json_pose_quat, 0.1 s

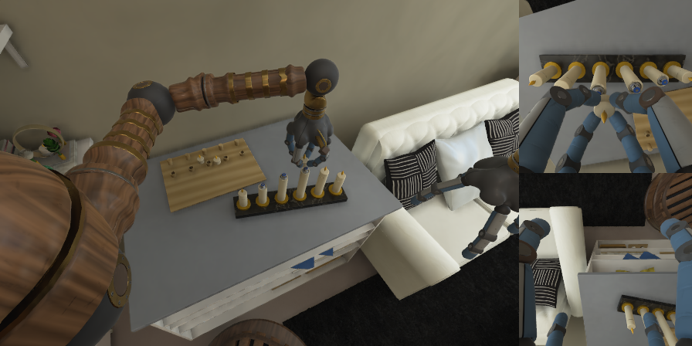R 584 -341 278, 1 -1 -100, 0 100 -1, 195, tips 0 -110 179, 109 0 179, 0 109 179, -109 0 179. L 654 92 238, -1 0 -100, -97 22 1, 26, tips 0 22 178, 24 1 178, 0 -24 178, -21 0 178. Base. Head 22 50. Camera 109 26 805, 59 24 -77, 37 -93 0
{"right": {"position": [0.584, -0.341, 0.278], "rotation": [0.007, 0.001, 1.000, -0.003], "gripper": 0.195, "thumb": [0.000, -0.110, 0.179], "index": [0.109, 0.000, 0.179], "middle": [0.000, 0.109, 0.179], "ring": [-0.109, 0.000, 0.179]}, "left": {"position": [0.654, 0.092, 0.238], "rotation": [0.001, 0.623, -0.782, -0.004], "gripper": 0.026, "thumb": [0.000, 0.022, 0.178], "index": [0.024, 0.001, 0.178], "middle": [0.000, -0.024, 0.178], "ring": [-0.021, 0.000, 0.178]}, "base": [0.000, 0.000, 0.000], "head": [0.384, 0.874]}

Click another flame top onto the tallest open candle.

{"left": {"position": [0.657, 0.080, 0.232], "rotation": [0.000, 0.623, -0.783, 0.000], "gripper": 0.011, "thumb": [0.000, 0.010, 0.172], "index": [0.007, -0.001, 0.169], "middle": [0.000, -0.005, 0.168], "ring": [-0.003, 0.000, 0.169]}}
